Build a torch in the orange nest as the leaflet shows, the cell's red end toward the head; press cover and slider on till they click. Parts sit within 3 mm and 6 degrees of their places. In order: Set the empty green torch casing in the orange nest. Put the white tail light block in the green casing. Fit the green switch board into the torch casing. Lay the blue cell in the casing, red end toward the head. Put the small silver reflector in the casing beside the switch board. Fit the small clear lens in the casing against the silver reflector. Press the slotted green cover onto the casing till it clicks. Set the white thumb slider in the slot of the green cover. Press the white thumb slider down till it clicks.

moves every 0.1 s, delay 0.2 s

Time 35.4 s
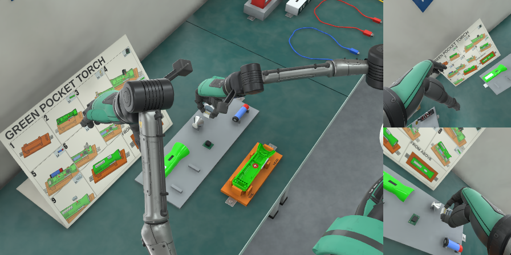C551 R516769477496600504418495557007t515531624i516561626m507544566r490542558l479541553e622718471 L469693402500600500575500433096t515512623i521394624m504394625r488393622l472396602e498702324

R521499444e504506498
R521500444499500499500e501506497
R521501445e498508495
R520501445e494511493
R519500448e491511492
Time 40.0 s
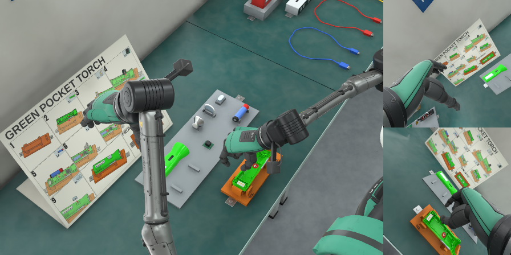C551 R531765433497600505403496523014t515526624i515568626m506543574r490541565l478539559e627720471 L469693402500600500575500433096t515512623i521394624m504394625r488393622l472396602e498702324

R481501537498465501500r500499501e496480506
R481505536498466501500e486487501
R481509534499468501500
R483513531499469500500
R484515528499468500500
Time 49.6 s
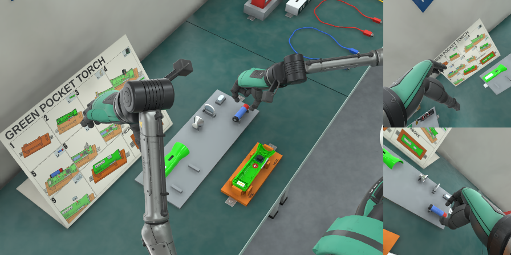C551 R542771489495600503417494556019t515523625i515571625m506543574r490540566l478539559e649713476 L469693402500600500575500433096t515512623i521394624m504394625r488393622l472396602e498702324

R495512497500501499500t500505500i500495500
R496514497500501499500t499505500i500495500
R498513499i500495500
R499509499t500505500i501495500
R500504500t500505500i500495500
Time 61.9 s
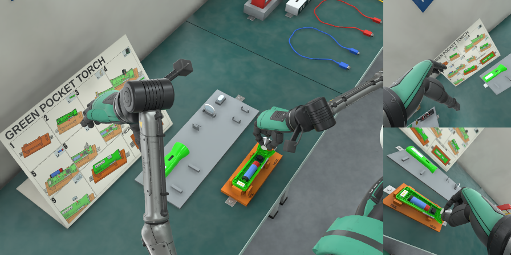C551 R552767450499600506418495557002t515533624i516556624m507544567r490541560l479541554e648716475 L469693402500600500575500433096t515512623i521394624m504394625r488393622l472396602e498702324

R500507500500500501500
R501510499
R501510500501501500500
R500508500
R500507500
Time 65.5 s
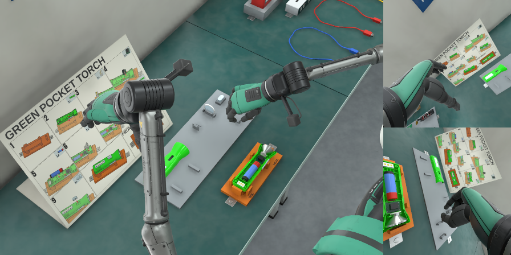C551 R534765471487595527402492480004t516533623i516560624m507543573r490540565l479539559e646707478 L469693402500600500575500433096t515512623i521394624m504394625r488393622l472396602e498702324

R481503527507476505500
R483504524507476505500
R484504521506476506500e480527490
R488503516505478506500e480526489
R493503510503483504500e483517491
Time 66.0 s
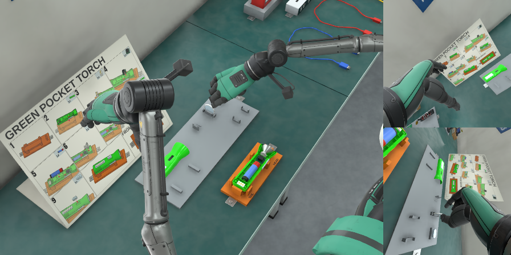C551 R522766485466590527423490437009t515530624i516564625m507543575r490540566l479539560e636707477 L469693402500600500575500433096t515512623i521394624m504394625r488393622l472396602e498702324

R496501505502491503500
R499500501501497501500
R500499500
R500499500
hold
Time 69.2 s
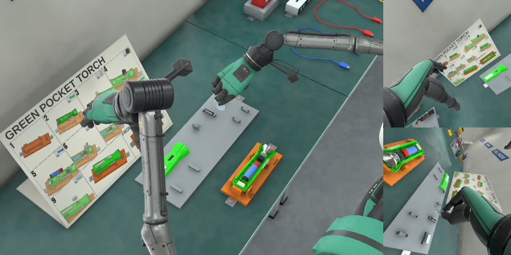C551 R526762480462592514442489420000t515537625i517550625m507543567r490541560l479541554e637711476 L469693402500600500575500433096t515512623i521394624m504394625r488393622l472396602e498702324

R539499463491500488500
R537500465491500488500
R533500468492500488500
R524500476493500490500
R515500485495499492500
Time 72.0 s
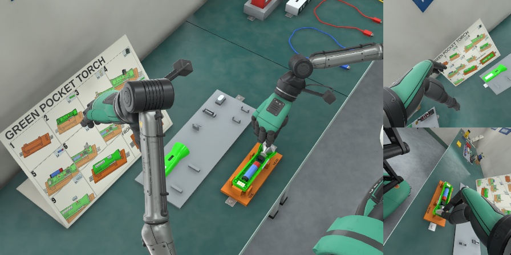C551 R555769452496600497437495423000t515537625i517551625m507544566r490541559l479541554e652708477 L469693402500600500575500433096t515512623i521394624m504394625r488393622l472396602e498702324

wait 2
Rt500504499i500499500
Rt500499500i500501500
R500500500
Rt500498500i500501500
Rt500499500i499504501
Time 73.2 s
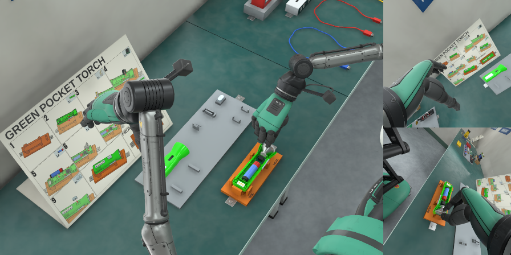C551 R555769452496600497437495423003t515531625i516556627m507544567r490541559l479541554e652708477 L469693402500600500575500433096t515512623i521394624m504394625r488393622l472396602e498702324

Rt500504500m500500502r500500502
Ri500499500m499500502r500500502l500500502
hold
R500498500i500499500l500499501
R500496500m500500501r500499501
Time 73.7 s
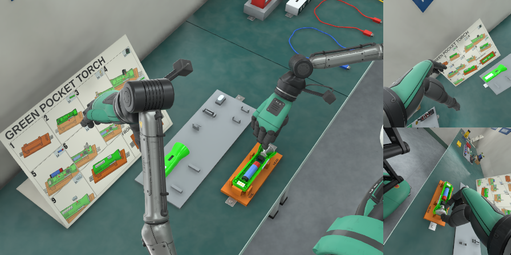C551 R555769452496600497437495423007t515531624i515562625m507543572r490541564l478541557e652708477 L469693402500600500575500433096t515512623i521394624m504394625r488393622l472396602e498702324

R500493500
R500492500l501499501
R500491500
R500488500
R500484499
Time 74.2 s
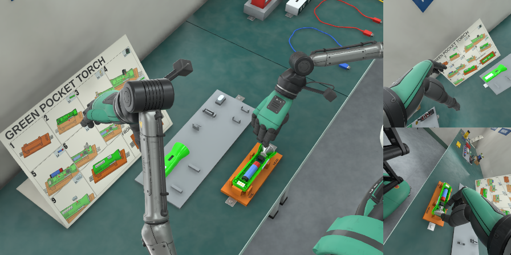C551 R555766452496600497437495423005t515532624i515561625m506543574r490540566l478539559e652707477 L469693402500600500575500433096t515512623i521394624m504394625r488393622l472396602e498702324

R500483499
R500487500
R500492500
hold
hold
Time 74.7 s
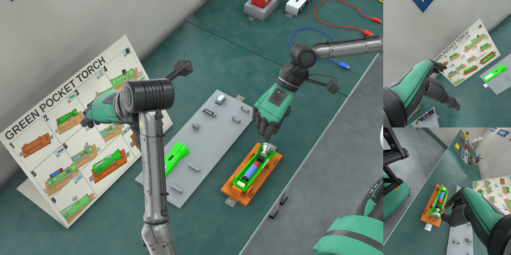C551 R555760452496600497437495423005t515532624i515561625m506543574r490540566l479539559e653705478 L469693402500600500575500433096t515512623i521394624m504394625r488393622l472396602e498702324

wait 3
R494500499500506500500t500494500i499506500
R487500498500513499500t500489500i499511500
R474499496500520499500t500485500i500516500e487497502
R463499494500525500500t500486500i500514500e477497502
R454499492500528500500e468498501
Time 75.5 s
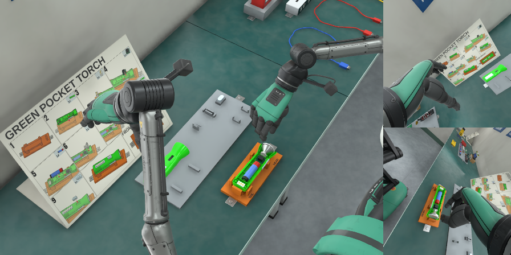C551 R553759452497600497430496429013t515527624i515567625m506544574r490540566l479539559e652705478 L469693402500600500575500433096t515512623i521394624m504394625r488393622l472396602e498702324

R450500492500529500500
R449500492501529500500
R449500492501529500500
R448500492501529500500
R448503492500529499500
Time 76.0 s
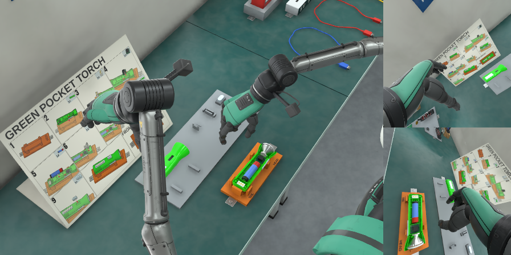C551 R532759449497600499406497465034t515513624i515580625m506544574r490540566l479539559e635704478 L469693402500600500575500433096t515512623i521394624m504394625r488393622l472396602e498702324

R448510492500529499500
R449519492501529500500e446508471
R452527493501529500500
R456529494501529500500
R468524496501524500500
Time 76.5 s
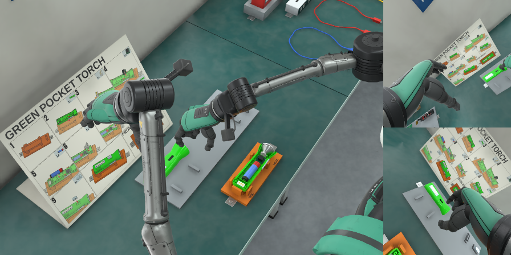C551 R505762445500600499401500517034t515513624i515581625m506544574r490540566l479539559e607708467 L469693402500600500575500433096t515512623i521394624m504394625r488393622l472396602e498702324

R481515497501517501500
R492507499501509501500
R498503500
R500501501500501500500
hold
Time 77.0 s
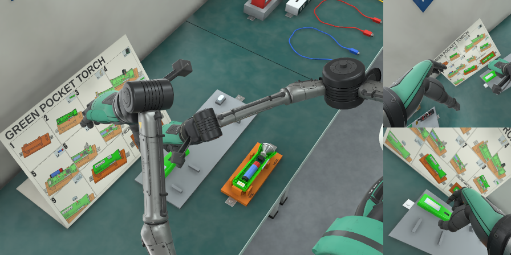C551 R488774442500600499416500555034t515513624i515581625m506544574r490540566l479539559e591713452 L469693402500600500575500433096t515512623i521394624m504394625r488393622l472396602e498702324

hold
R497504499501501500500t500504500i500497500
R495509498501502499500t500506500i500495500
R494513497500502499500t500506500i500495500
R494513498500502500500t500505500i500495500
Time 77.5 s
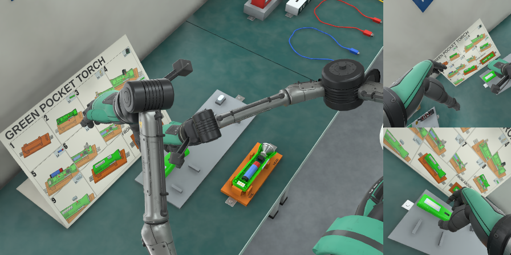C551 R488775442500600500417500556033t515514624i515580625m506544574r490540566l479539559e590713451 L469693402500600500575500433096t515512623i521394624m504394625r488393622l472396602e498702324

R497511499t500504500i500495500
R500509500t500504500i500495500
R500505500500500500500t500504500i500495500
Rt500504500i500494500
Rt500504499i500495499
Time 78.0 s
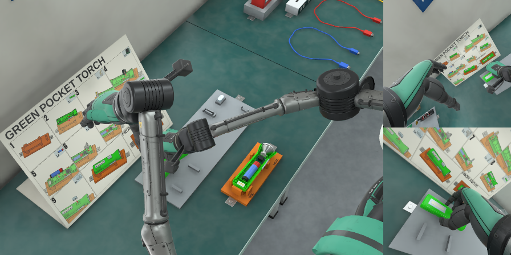C551 R486781442501600500419501558021t515521625i515572626m506543574r490540566l479539559e587715446 L469693402500600500575500433096t515512623i521394624m504394625r488393622l472396602e498702324

Rt501510498i501490498m500500497r500500497l500501498
Rt502515496i502486496l501500497
Rm500500497r500500497l501501497
Rt501515496i502485496m500500497r500500497l501501498
Rt501515497m500500497l501500498
R500498500m500500497r500500497l500500498
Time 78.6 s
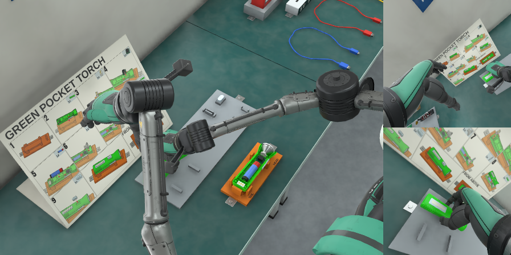C551 R485781442501600500419501558019t515523624i515570625m506543571r490540563l479539557e587716446 L469693402500600500575500433096t515512623i521394624m504394625r488393622l472396602e498702324

R500495500
R500492500m500500497r500501497l500500498
R500487500
R501482500m500500497r500501498l500501498
R507476499e505488513
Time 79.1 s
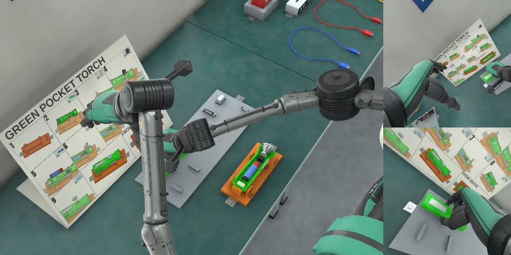C551 R485780442501600500419501558019t515523624i515570625m506543567r490540559l479540554e587715446 L469693402500600500575500433096t515512623i521394624m504394625r488393622l472396602e498702324

R514473498e510487520
R527475498m500501499r500501499l500501499
R539482497499501499500
R548489497
R553496496m500501499r499501499
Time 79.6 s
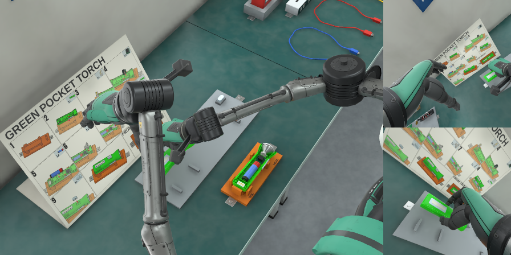C551 R491768441500600500419500558019t515523624i515570625m506544564r490541557l478541552e592710454 L469693402500600500575500433096t515512623i521394624m504394625r488393622l472396602e498702324

R554500496e538500526
R554500496e537499522
R554501496499501499500e538499519
R554501496e538500517
R551501496
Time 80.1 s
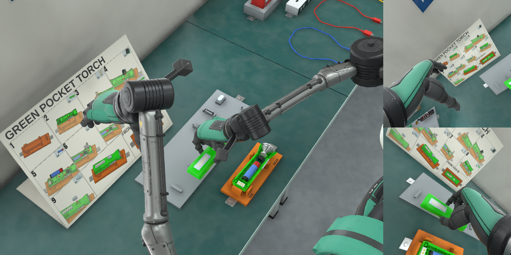C551 R517765439500600500419500559019t515523624i515570625m506545562r490543556l478542551e611710469 L469693402500600500575500433096t515512623i521394624m504394625r488393622l472396602e498702324

R546501497
R533500498500501499500
R521501498
R510501498
hold
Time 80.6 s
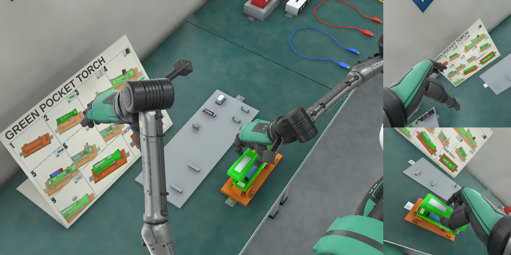C551 R541765438500600500420500560019t515523624i515570625m506545562r489543556l478542551e629711475 L469693402500600500575500433096t515512623i521394624m504394625r488393622l472396602e498702324

hold
hold
hold
hold
hold
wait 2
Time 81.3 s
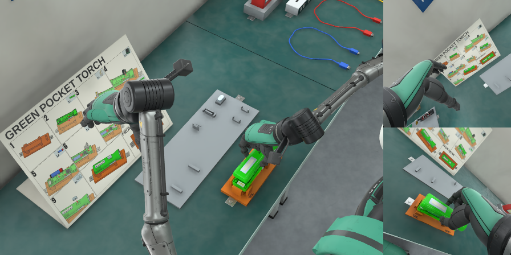C551 R544765437501600500420501560019t515523624i515570625m506545562r489543556l478542551e631711476 L469693402500600500575500433096t515512623i521394624m504394625r488393622l472396602e498702324

R501503500
R501507500500499499500
R501510500
R500510500
R501509500501500500500
R501508500
R500506500
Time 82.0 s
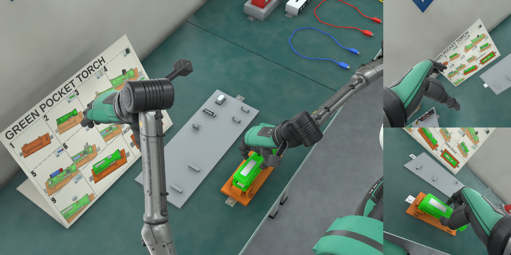C551 R544768437502600500420501560019t515523624i515570625m506545562r489543556l478542551e631712475 L469693402500600500575500433096t515512623i521394624m504394625r488393622l472396602e498702324

R500504500
R500502500
hold
R500500500500499500500
R499500501500498500500
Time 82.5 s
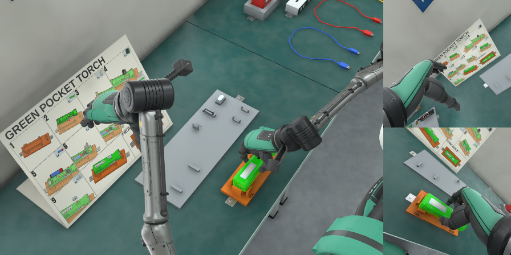C551 R544772437502600501420501560019t515523624i515570625m506545562r489543556l478542551e631714475 L469693402500600500575500433096t515512623i521394624m504394625r488393622l472396602e498702324

R499500501500498500500
hold
hold
hold
hold
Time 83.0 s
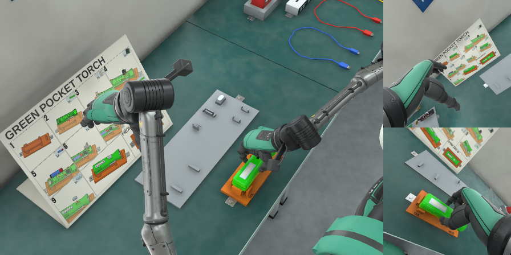C551 R544772438502600501418501558019t515523624i515570625m506545562r489543556l478542551e631713475 L469693402500600500575500433096t515512623i521394624m504394625r488393622l472396602e498702324

hold
hold
hold
hold
hold
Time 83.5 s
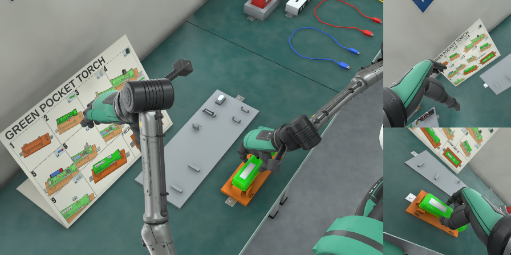C551 R544772438502600501419501558019t515523624i515570625m506545562r489543556l478542551e631713475 L469693402500600500575500433096t515512623i521394624m504394625r488393622l472396602e498702324

hold
R500501500t501526492i504475492m500499501r500500501l501500501e500497501
R500503500t503540484i506462483m500499502
R500505500t504543481i507458480m500500501
R501508500
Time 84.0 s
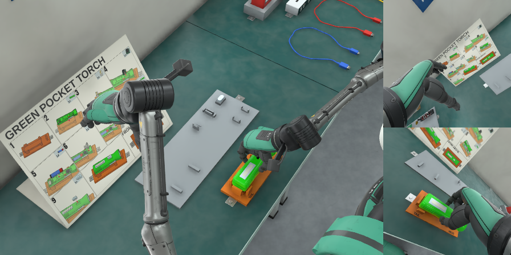C551 R544772438502600501419501558019t515523624i515570625m506545562r489543556l478542551e631713475 L469693402500600500575500433096t515512623i521394624m504394625r488393622l472396602e498702324

R501510500r500501499l500500499
R501513500m500500499
R501515501
R502517501
R502517501 L498501502500500500500
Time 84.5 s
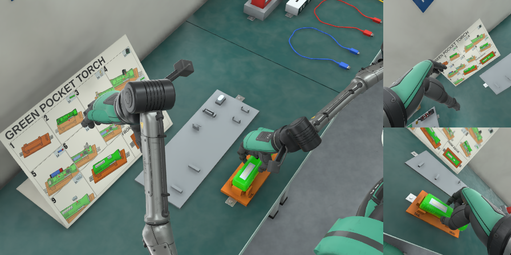C551 R543773437501600501419500558018t514524624i515570625m506545563r490543556l478542551e631713475 L469693402500600500575500433096t515512623i521394624m504394625r488393622l472396602e498702324

hold
hold
R502512501t503523493i504477493
R503507501t500501500i500500501
R502504500t500499500i500501500
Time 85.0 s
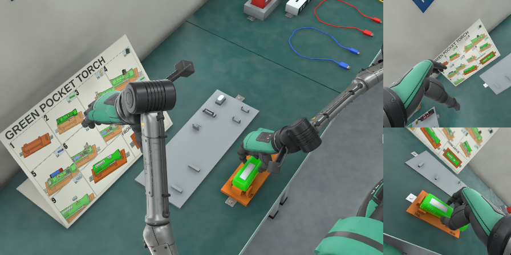C551 R543773437500600502419499558018t513524624i514570625m506545563r490543556l478542551e631714475 L469693402499600500575501433096t515512623i521394624m504394625r488393622l472396602e498702324

R502501500t500499500i500501500
Rt500499500i500501500
R502499500t500498500i500502500
R501499500t500494500i500505500m500499504r500498503l501498502
R500498500t501495500i501505499m500499506r500499503l500499503
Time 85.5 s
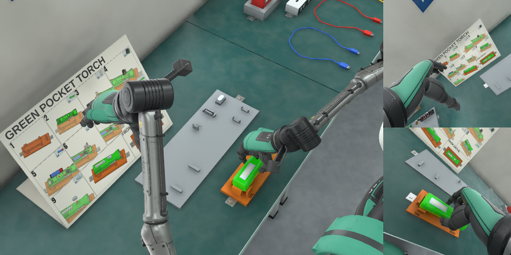C551 R544773437502600501419501558022t514522624i514573626m506545563r490543556l478542551e631714475 L469693402500600500575500433096t515512623i521394624m504394625r488393622l472396602e498702324

R500495500i500502500m500500506r500498506l501498506
R500491500t501500500i500499500m500500506r500500504l500499504
R500487500m500500505r500500502l500500502
R499484501m500500504r500500502l500500502e499491503
R498486505m500500502e501490503
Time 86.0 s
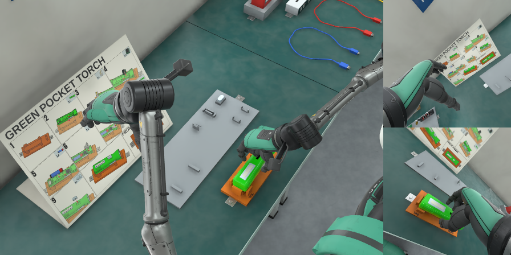C551 R544771438502600501419501558028t515517624i515577625m506544571r490541562l478539557e631713475 L469693402500600500575500433096t515512623i521394624m504394625r488393622l472396602e498702324

R497490513r500500502e505492503
R494493526500500501500r500500502l501500501e511492504
R491496537l501500501e514492505
R489497545501500502500r500499501e514492504
R488498549r500499501
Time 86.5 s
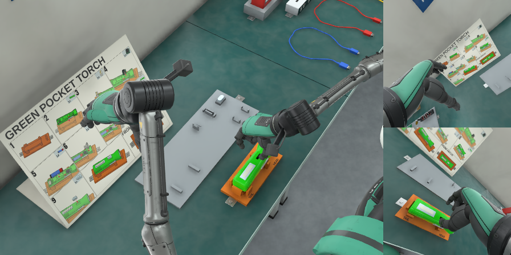C551 R542765445501600501418500558028t515517624i515577625m506544574r490541565l479539559e633709477 L469693402500600500575500433096t515512623i521394624m504394625r488393622l472396602e498702324

R488499550
R487500550501500501500
R487500551501500502500
R488502551
R488505550501500502500e496498500
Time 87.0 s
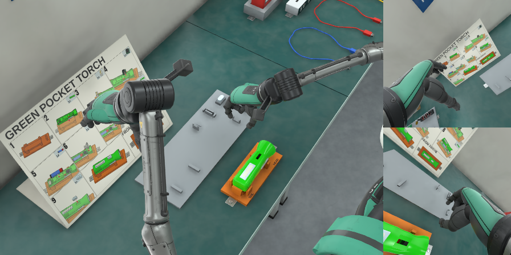C551 R536765471499600502418498558028t515517624i515577625m506544574r490540566l479539559e638705478 L469693402500600500575500433096t515512623i521394624m504394625r488393622l472396602e498702324

R488509549e492499500
R488514546501500502500e489501499
R490517542e488505497
R492513530501500501500
R496508518501500501500
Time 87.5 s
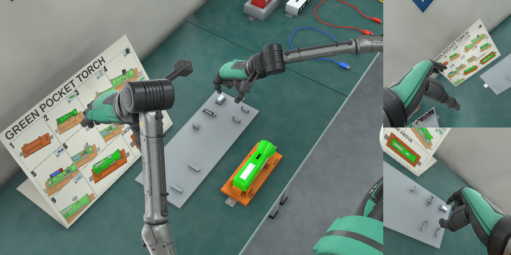C551 R529770496497600502418496557028t515517624i515577625m506544574r490540566l479539559e635705478 L469693402500600500575500433096t515512623i521394624m504394625r488393622l472396602e498702324

R498504508
R499501502501500501500
R500500499
hold
hold
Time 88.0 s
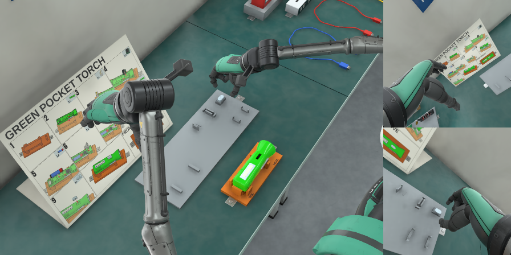C551 R527773504496600503418495557028t515517624i515577625m506544574r490540566l479539559e632707477 L469693402500600500575500433096t515512623i521394624m504394625r488393622l472396602e498702324

hold
R499501499t500504500i500495500
R498503499
R498503499t500504500i500495500
R499503499500500499500t500503500i500495500
R499503499t500503500i500495500
R498503499i500495500
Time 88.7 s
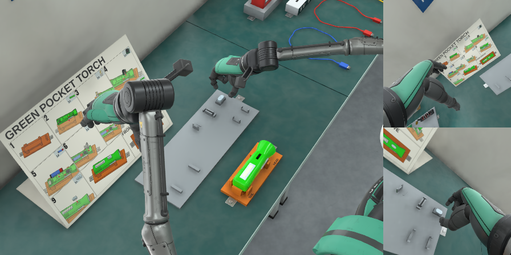C551 R527774503496600503418494557022t515521624i515572625m506544574r490540566l479539559e631707477 L469693402500600500575500433096t515512623i521394624m504394625r488393622l472396602e498702324

R498502500t500503500i500495500
R498503499t500503500i500495500
R499505499t500503500i500495500
R499506499t500503500i500495500
R499507499t500503500i501495500
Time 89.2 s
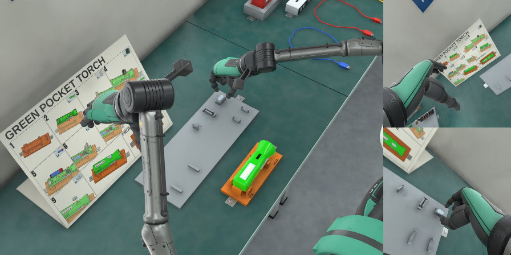C551 R526775503497600503418495557014t515525624i515565626m506544574r490540566l479539559e630708476 L469693402500600500575500433096t515512623i521394624m504394625r488393622l472396602e498702324

R499508500t500504500i501494500
R500508500i501495500
R500506500t500504500i501494500
Rt500504501i500499500
R501502500t500504500
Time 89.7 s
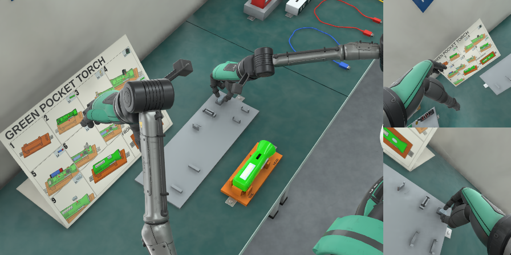C551 R525779503497600503418495557005t515530624i516557626m506544574r490540566l479539559e629710475 L469693402500600500575500433096t515512623i521394624m504394625r488393622l472396602e498702324

Rt500502499i500494498
Rt500505498i501489497m500500498r500500498l500500498
Rm500500497r500500497
Ri502490497m500500497r500500497l501500497
Rm500500497r500500497
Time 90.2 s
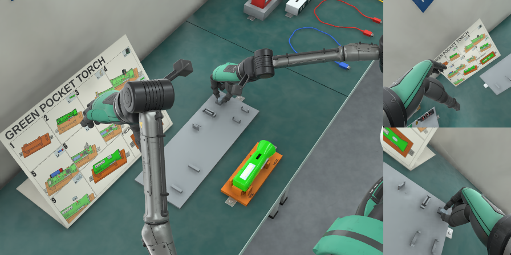C551 R525780503496600503418495557002t515532624i516556626m506544573r490540565l479539559e628710475 L469693402500600500575500433096t515512623i521394624m504394625r488393622l472396602e498702324

R501500499m500500497r500500497l501501498
R501499499i501492497m500500497r500500497l500500498
R501496499m500500497r500501498l500500498
R501492500m500500497r500501498l500501498
R501486500 L501499499
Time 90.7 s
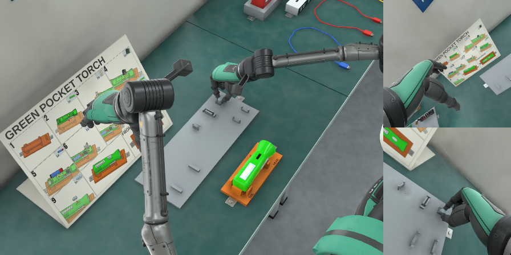C551 R525780503496600504418495557002t515532624i516555626m506544568r490540561l479540555e628710475 L469693402500600500575500433096t515512623i521394624m504394625r488393622l472396602e498702324

R501482498
R502476494
R504472486499500500500e509487505
R510475473e515487506
R515482461
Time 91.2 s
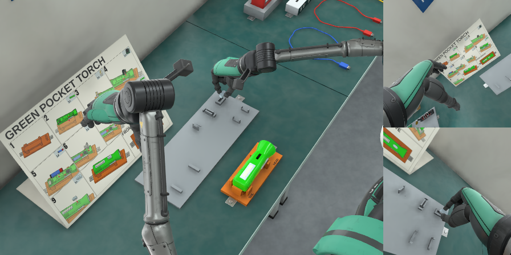C551 R526773502496600504418495557003t515531624i516554626m506544565r490541559l479541553e631708476 L469693402500600500575500433096t515512623i521394624m504394625r488393622l472396602e498702324

R519491452i501494498m500500501r500501500
R519495448
R520499446499500499500
R521500446e508501500
R520500446e505501500
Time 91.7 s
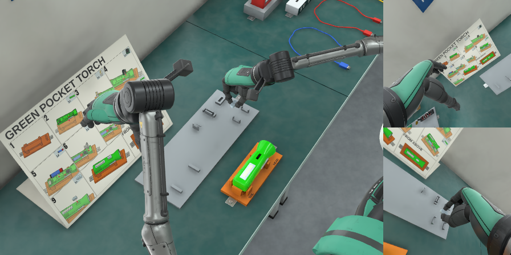C551 R533764482496600504418495557003t515531624i516554626m506544566r490542559l479541553e639705478 L469693402500600500575500433096t515512623i521394624m504394625r488393622l472396602e498702324

R520500446e501504499
R519501449e498506499
R517501455
R513500467
R508500479
